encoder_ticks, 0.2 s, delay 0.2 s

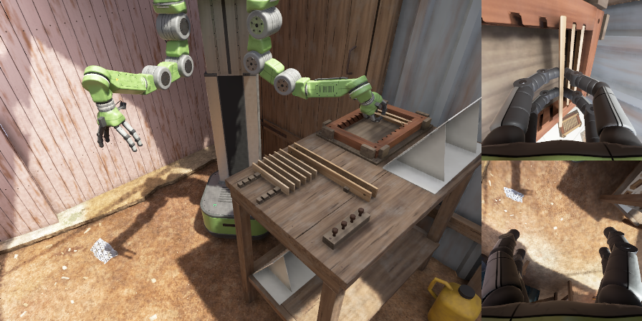R joints 15 5 75 36 113 156 16, 542 -320 140, 0 0 -100, 15 99 0, 126, tips 18 -74 147, 18 74 147, -18 74 147, -18 -74 147. L joints 61 -14 67 50 104 105 36, 161 698 72, -49 52 -70, -49 50 71, 0, tips 19 7 146, 18 -9 146, -18 -9 146, -18 7 145. Torso joints 686. Base. Camera 1407 314 722, -79 -16 -59, -15 99 -7
2218,2106,2903,2454,3329,3827,2234,126,18,-74,147,18,74,147,-18,74,147,-18,-74,147,2746,1890,2810,2615,3236,3240,2458,0,19,7,146,18,-9,146,-18,-9,146,-18,7,145,686,0,0,2048

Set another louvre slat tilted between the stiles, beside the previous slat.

2218,2105,2904,2454,3328,3828,2234,126,18,-74,147,18,74,147,-18,74,147,-18,-74,147,2756,1925,2785,2586,3235,3235,2466,0,19,-21,128,18,31,117,-18,29,119,-18,-30,118,686,0,0,2048
